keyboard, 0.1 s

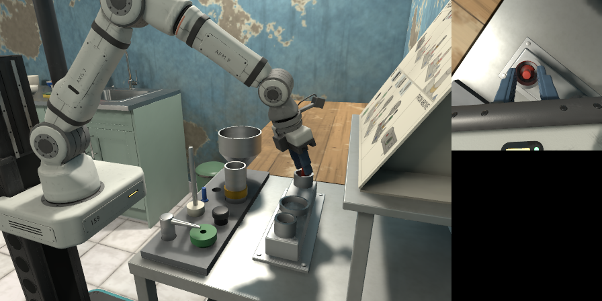R 186 317 709, 35 93 12, 34 -1 -94, 29. Camera 417, -1 35 94, 100 4 0

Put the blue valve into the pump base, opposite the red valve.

> a5 r3 e1
